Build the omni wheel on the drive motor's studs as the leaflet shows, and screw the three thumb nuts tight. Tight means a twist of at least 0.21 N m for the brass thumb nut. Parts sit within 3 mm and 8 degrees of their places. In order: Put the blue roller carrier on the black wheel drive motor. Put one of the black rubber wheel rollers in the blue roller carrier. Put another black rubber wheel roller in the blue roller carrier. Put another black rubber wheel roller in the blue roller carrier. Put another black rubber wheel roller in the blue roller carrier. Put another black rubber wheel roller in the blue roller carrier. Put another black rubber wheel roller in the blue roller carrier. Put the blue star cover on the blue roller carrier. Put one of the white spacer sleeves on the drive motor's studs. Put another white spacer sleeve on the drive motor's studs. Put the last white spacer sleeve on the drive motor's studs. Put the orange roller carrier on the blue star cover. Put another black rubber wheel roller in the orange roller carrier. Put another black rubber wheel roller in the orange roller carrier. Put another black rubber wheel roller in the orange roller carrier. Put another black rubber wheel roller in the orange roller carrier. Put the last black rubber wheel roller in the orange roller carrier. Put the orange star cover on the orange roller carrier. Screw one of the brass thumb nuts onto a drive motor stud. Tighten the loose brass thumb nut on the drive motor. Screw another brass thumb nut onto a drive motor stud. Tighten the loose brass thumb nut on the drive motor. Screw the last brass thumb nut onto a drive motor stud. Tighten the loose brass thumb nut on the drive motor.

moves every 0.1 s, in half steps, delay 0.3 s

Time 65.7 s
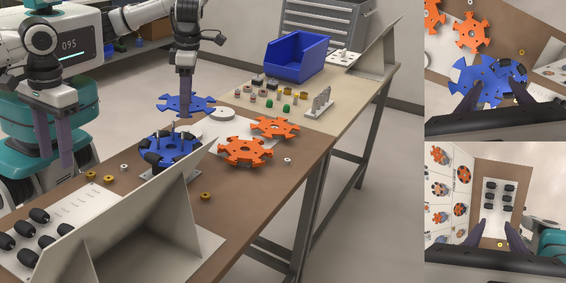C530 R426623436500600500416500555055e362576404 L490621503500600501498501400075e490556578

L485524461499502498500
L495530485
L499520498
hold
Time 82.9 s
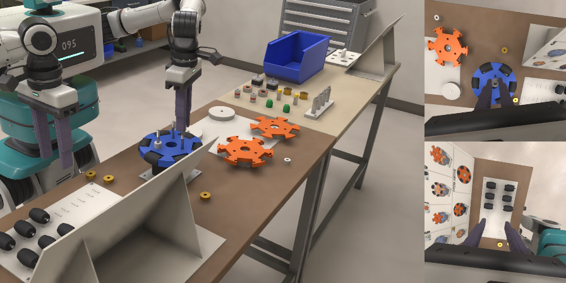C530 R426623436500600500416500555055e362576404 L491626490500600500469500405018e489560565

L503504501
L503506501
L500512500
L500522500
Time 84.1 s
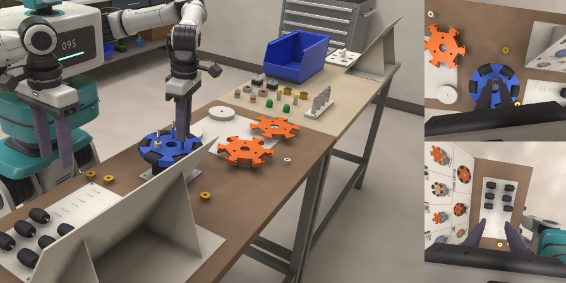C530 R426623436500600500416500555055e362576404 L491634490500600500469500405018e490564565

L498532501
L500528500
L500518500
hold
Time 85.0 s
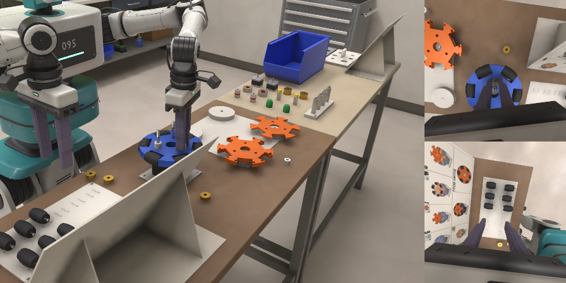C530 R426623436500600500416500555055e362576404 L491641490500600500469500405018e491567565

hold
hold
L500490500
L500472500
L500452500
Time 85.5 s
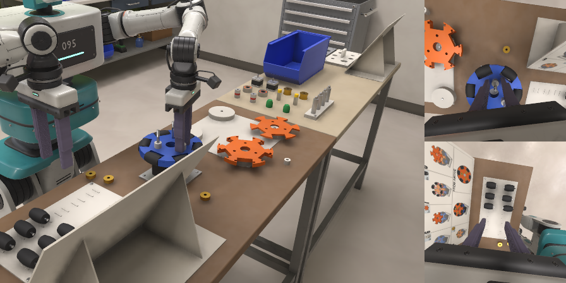C530 R426623436500600500416500555055e362576404 L491641490500600500469500405032e491567565

L500434500
L512440503
L533468512498500496500
L557500521499500492500e504494524
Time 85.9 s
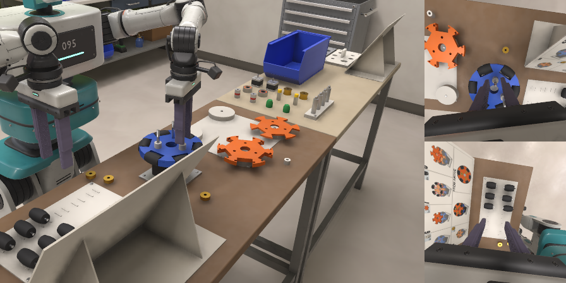C530 R426623436500600500416500555055e362576404 L491633490500600500469500405032e491565565

L576522528498500490500
L585532531495500489500
L591540533497500488500
L591542534497500488500
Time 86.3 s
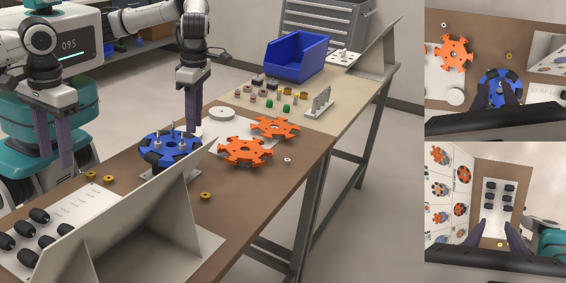C530 R426623436500600500416500555055e362576404 L500628493504600499469500405032e490561568

L591540534496500486500
L591540533496500486500
L591540533494500487500
L593540534494500487500
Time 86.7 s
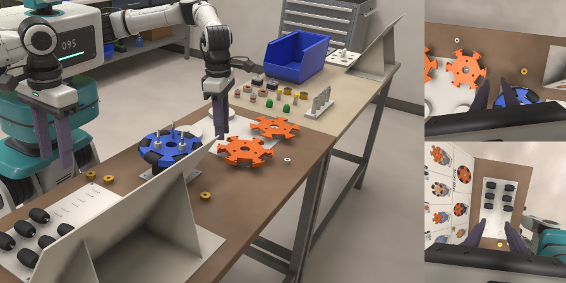C530 R426623436500600500416500555055e361576404 L520637501513599496469500405032e493566575

L591540534496500486500
L591540533496500486500
L591538533496500486500
L591538533496500486500
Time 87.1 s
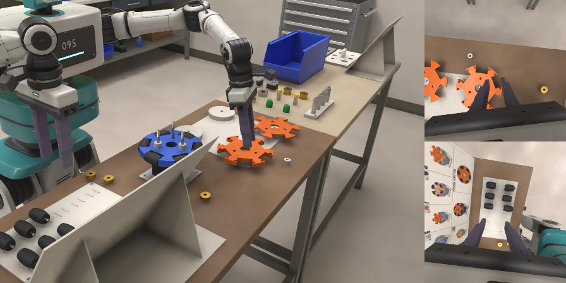C530 R426623436500600500416500555055e361576404 L541645508522597493469500405032e495573581

L591538533494500487500
L577534527495500489500
L556524519498500490500
L534512507
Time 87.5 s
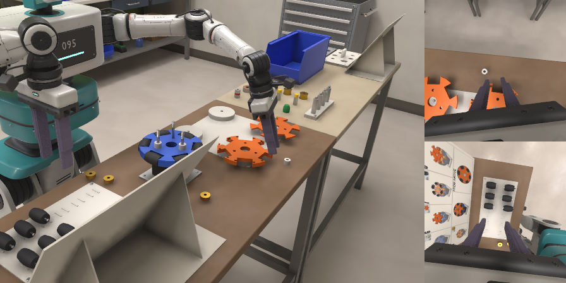C530 R426623436500600500416500555055e361576404 L561654516531595490469500405032e496579583

L512504502498500496500
L502500499
hold
hold
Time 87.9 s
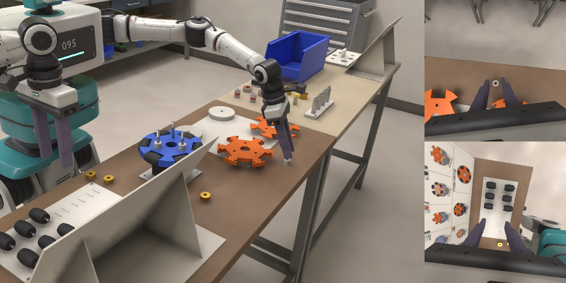C530 R426623436500600500416500555055e362576404 L572659519536593488469500405032e497585581

L502512499
L502526499
L500532500
L500528500
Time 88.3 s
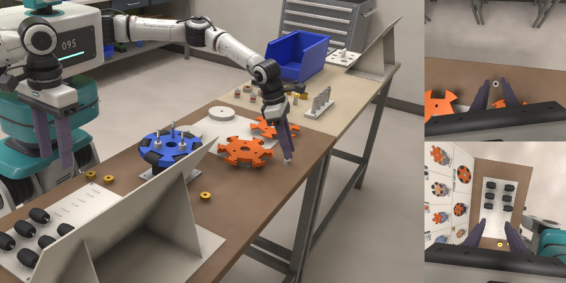C530 R426623436500600500416500555055e362576404 L572659519536592488469500405032e497585582

Re500500500 L500516500e499500494
hold
hold
L500500500500500500480
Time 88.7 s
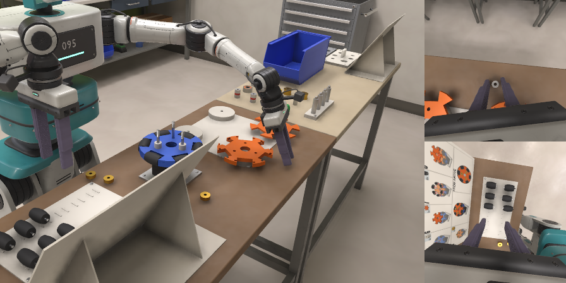C530 R426623436500600500416500555055e362576404 L572666519536592488469500405032e497588581

hold
hold
hold
hold
hold
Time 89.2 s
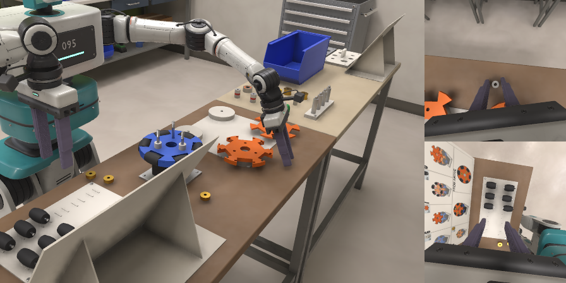C530 R426623436500600500416500555055e362576404 L572666519536592488469500405032e497587580

hold
L500500500500500500493
L500500500500500500504
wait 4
L495480498
L484460498
L458444494
L432438488
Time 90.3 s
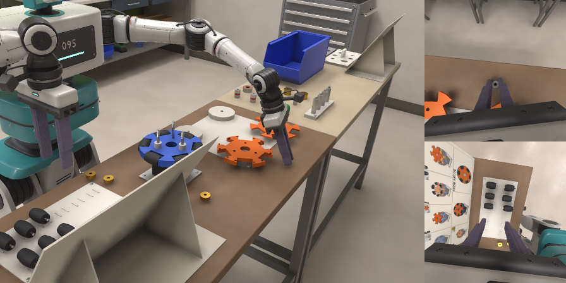C530 R426623436500600500416500555055e362576404 L572666519536592488469500405019e497587580

L415444485
L406456484
L401462484
L401464482
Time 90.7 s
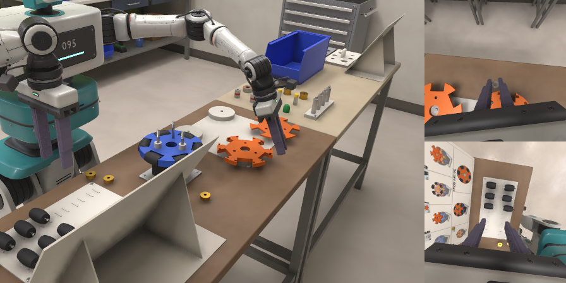C530 R426623436500600500416500555055e362576404 L563654518537592488469500405019e496579587

L401464482
L400462480
L400462480
L401464482e491464489
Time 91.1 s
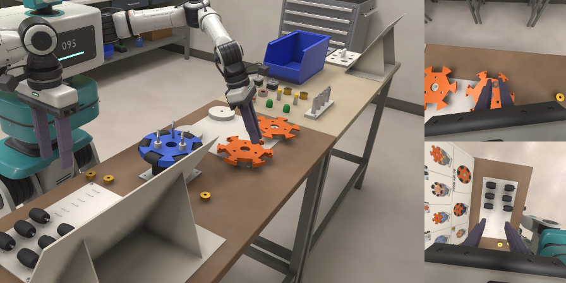C530 R426623436500600500416500555055e362576404 L542645514537592488469500405019e495571593

L401464482
L399464483
L398462481
L402462481
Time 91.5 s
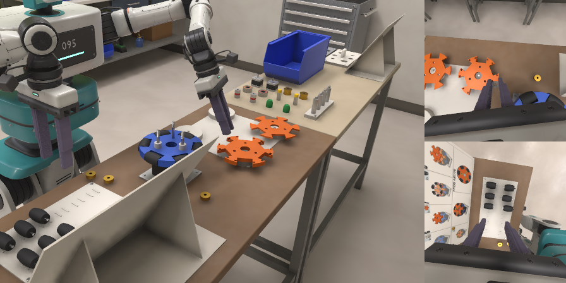C530 R426623436500600500416500555055e362576404 L520637510537592488469500405019e493564593

L407466482
L415472485
L443488490
L472504495
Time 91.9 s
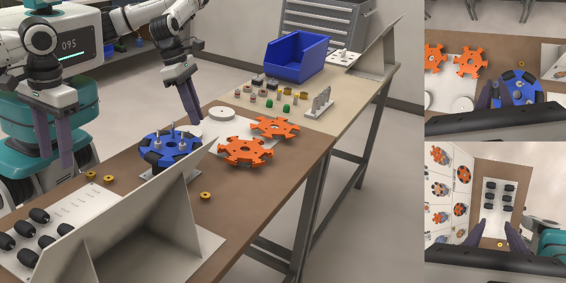C530 R426623436500600500416500555055e362576404 L498628506537592488469500405019e491557587

L488508498
hold
hold
hold
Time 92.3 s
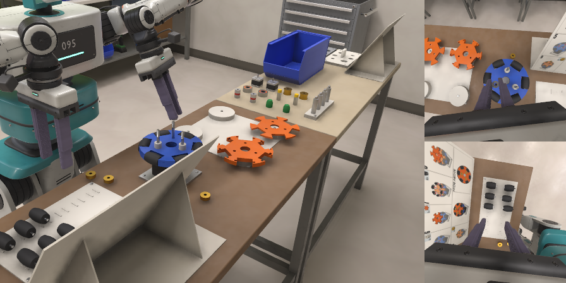C530 R426623436500600500416500555055e362576404 L485625504537592488469500405019e489553581

L502500499
L502502499e497494499
L502508499
L499512498
L499520498
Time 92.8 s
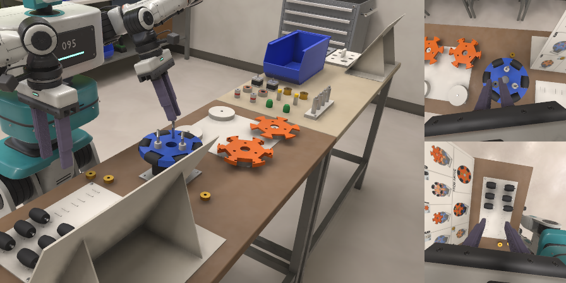C530 R426623436500600500416500555055e362576404 L484625504536592488469500405019e489553581

L500528500
L500526500
L500520500
hold
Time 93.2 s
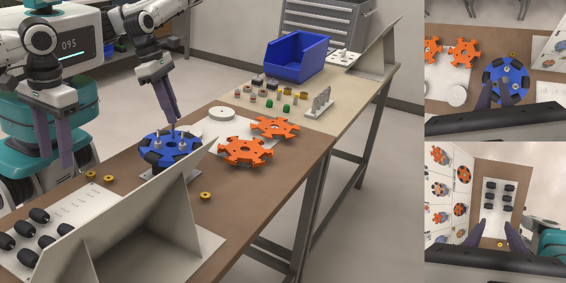C530 R426623436500600500416500555055e361576404 L485628504536592488469500405019e489553580

L500504500
hold
hold
L500514500
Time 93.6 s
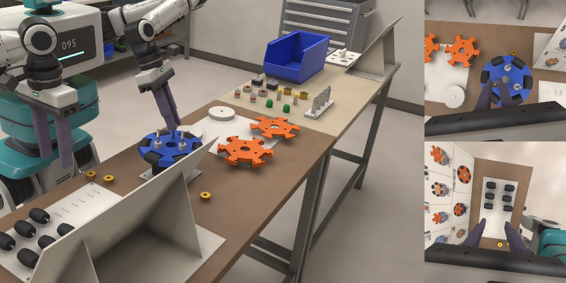C530 R426623436500600500416500555055e361576404 L485633504536592488469500405019e490556579

L500528500
L500534500
L498530501
L500516500
L500504500
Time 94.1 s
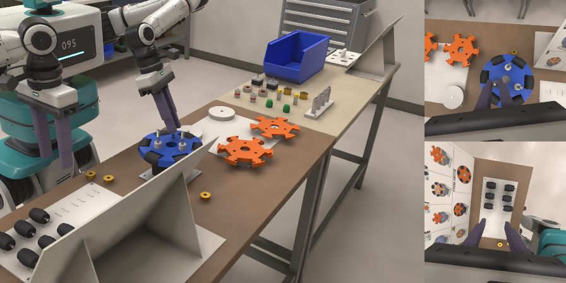C530 R426623436500600500416500555055e361576404 L485636504536592488469500405019e490557578

hold
hold
L500500500500500500513
hold
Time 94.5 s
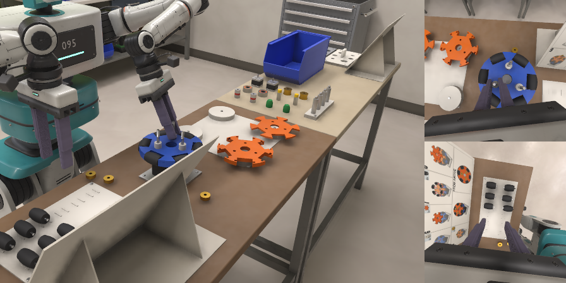C530 R426623436500600500416500555055e361576404 L485640504536592488469500405019e491559578

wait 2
L500490500
L500470500
L500450500
L500432500
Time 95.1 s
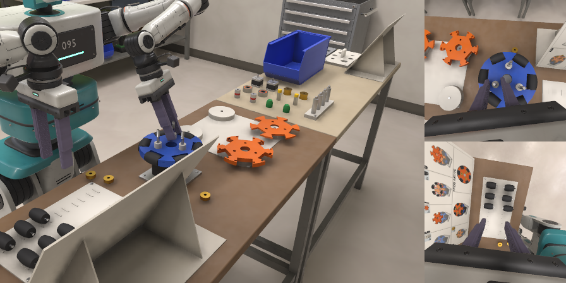C530 R426623436500600500416500555055e361576404 L485640504536592488469500405032e491559578

L511440504501498502508e488472518
L526468510501496506500
L542500517502496510521
L557524521503494512500
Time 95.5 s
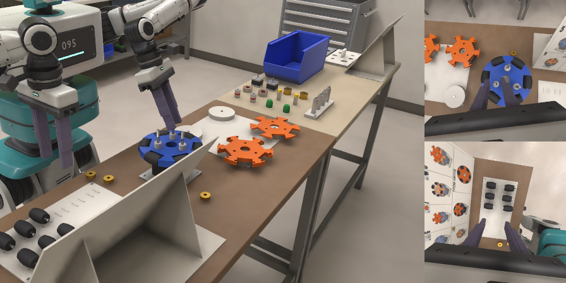C530 R426623436500600500416500555055e361576404 L485629504536592488469500405032e490555580

L568538527502492514518
L579542531503490516500
L584546533503490516516
L584548533503490516500
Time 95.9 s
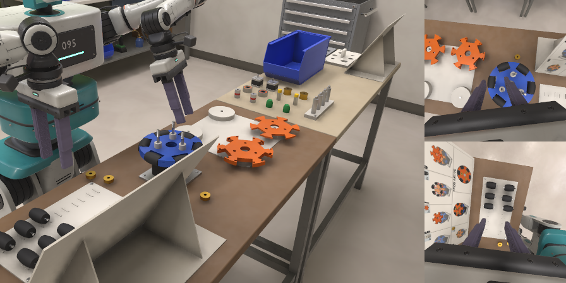C530 R426623436500600500416500555055e361576404 L493628507530595490472499404053e491556586

L584548533503490516517
L582548532505488515500
L582550532505488515516
L582550532505490515500
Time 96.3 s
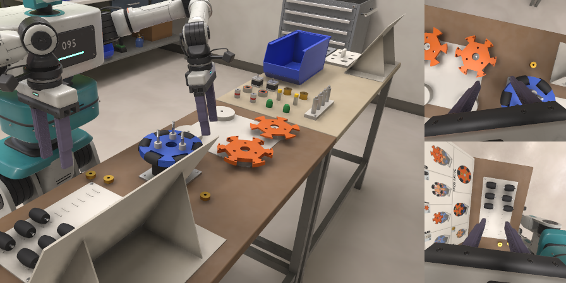C530 R426623436500600500416500555055e361576404 L512638514518598494480498402087e494566593

L571542528503492512508
L552530519503494507500
L529516511502496504500
L511506504
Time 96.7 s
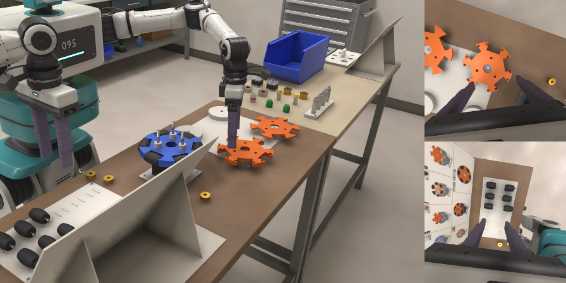C530 R426623436500600500416500555055e361576404 L530649522504600498488499401120e496575591

hold
L502500499502500499500
hold
hold
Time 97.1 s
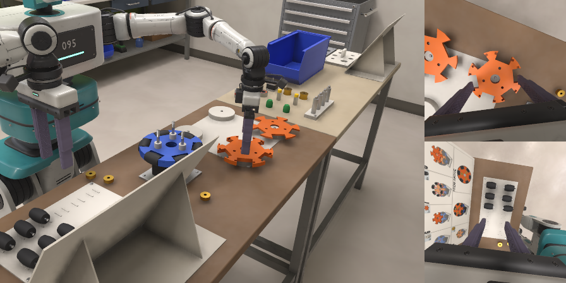C530 R426623436500600500416500555055e361576404 L537653525499600499491499400128e496578587

L500510500
L502520499e499502498
L502526499
L502526499
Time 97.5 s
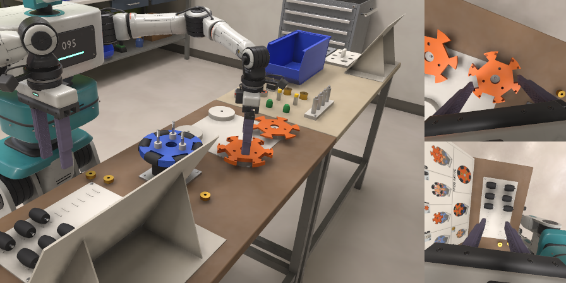C530 R426623436500600500416500555055e361576404 L538654525500600500491500400128e496578587

L498528501
L498524501
L500512500
hold
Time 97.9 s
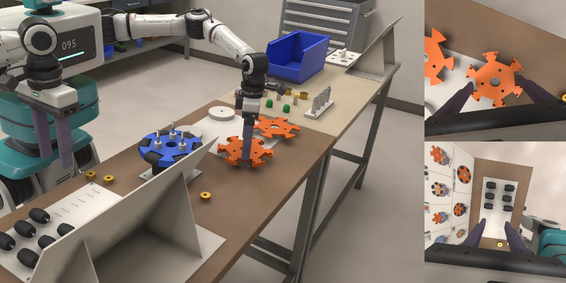C530 R426623436500600500416500555055e362576404 L538659525500600500491500400128e497580586

hold
L500500500500500500477
hold
hold
hold
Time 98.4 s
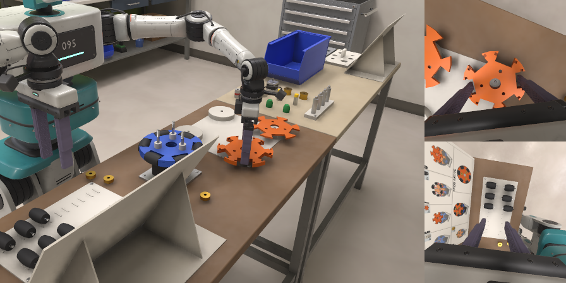C530 R426623436500600500416500555055e362576404 L538662525500600500491500400128e497581586

hold
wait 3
L497480497
L489456494
L472428482499498498500
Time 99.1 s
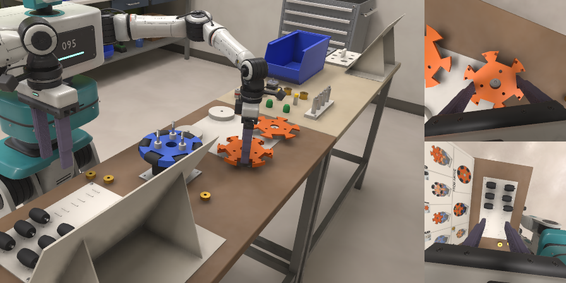C530 R426623436500600500416500555055e362576404 L538662525500600500491500400115e497581586

L451410473
L442406466
L437412464
L431422462e490456487
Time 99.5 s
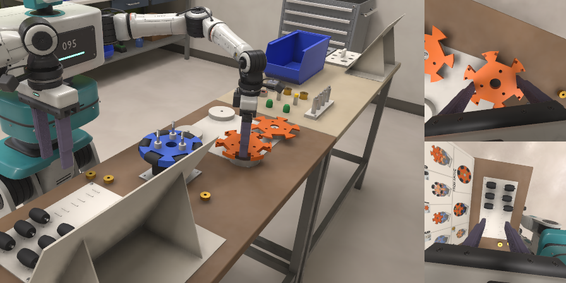C530 R427623436500600500416500555055e362576404 L535654523500600500492500400115e496577587

L425430458498498501500e488456483
L417442455e490464476
L412454453e489470470
L409470450501500502500e488474462
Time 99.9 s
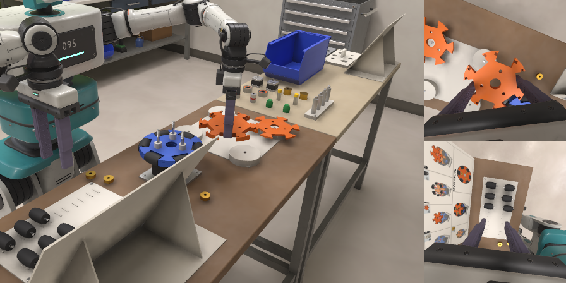C530 R427623436500600500416500555055e362576404 L521635515500600500492500400115e494567586

L406482449501498502500e488480457
L408490449e487482455
L416496453
L443508470
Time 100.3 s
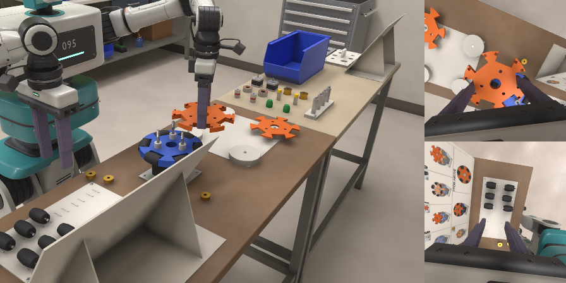C530 R426623436500600500416500555055e362576404 L501625505500600500494500400115e492560579

L474516485
L492512497
L498502501
hold
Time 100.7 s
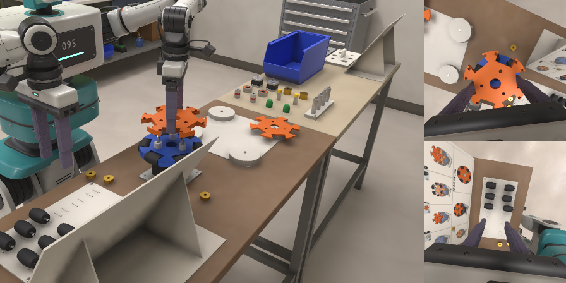C530 R426623436500600500416500555055e362576404 L484625495500600501494501400115e489558570

hold
L500502500
L500510500500498500500
L500518500
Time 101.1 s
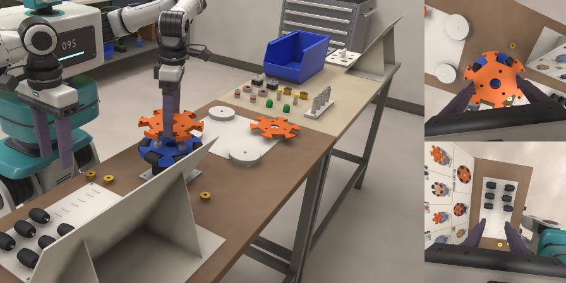C530 R426623436500600500416500555055e362576404 L483627495500600500494500400115e489558569

L500524500
L500524500
L500520500
L500508500
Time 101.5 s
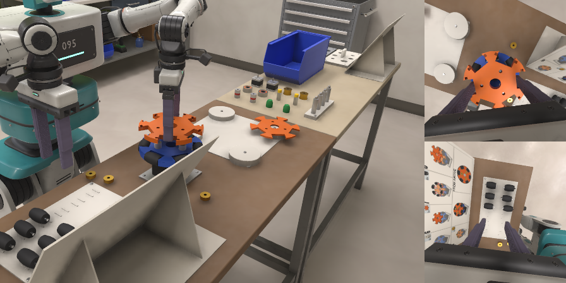C530 R426623436500600500416500555055e362576404 L483631495500600500495500400115e490560569

hold
hold
L498500501
L499494503501500497500
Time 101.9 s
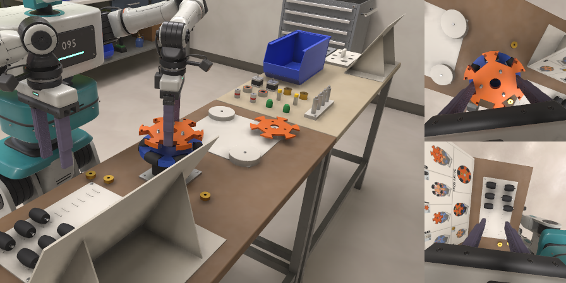C530 R426623436500600500416500555055e362576404 L483634495499600500495500400115e491562569

hold
hold
L499500498
L499506498
L500504500
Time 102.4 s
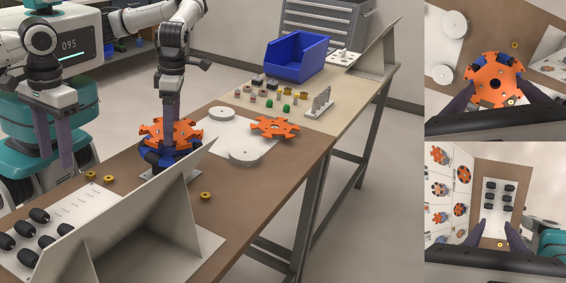C530 R426623436500600500416500555055e361576404 L483633495500600500495500400115e491561569

hold
hold
hold
L500504500
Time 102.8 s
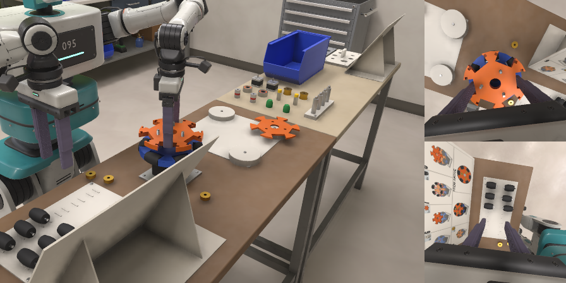C530 R426623436500600500416500555055e362576404 L483635495500600500495500400115e491562569

L500510500
L500514500
L500512500
hold
hold
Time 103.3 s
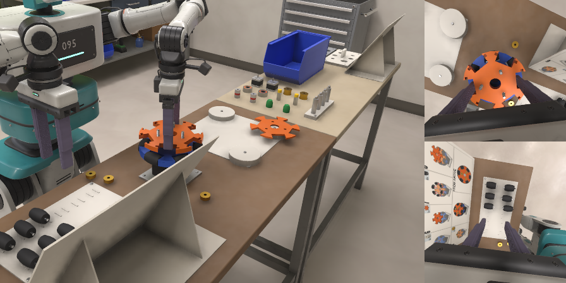C530 R426623436500600500416500555055e362576404 L483636495500600500495500400115e491562569

L500502500500502500513
hold
L500502500500500500500
hold
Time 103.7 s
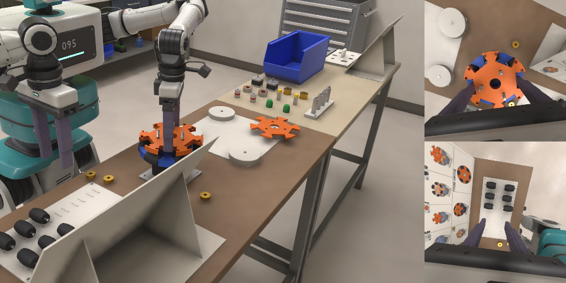C530 R426623436500600500416500555055e362576404 L483638495500600500495500400115e491563569

hold
hold
L500496500
L501480502
L502462506500498500496
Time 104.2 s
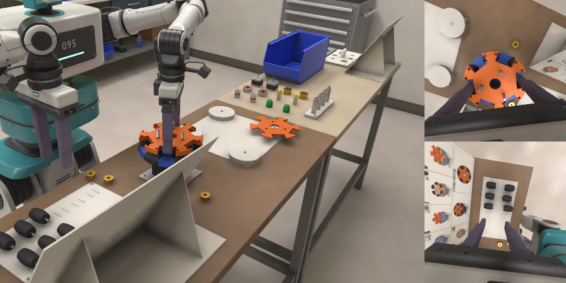C530 R426623436500600500416500555055e362576404 L483638495500600500494500400128e491563569

L510446528500492500500e495470528
R499502498 L521438554500488500491e497466558
R502518495 L531456576500482500500
R506540489 L536480587500478500494
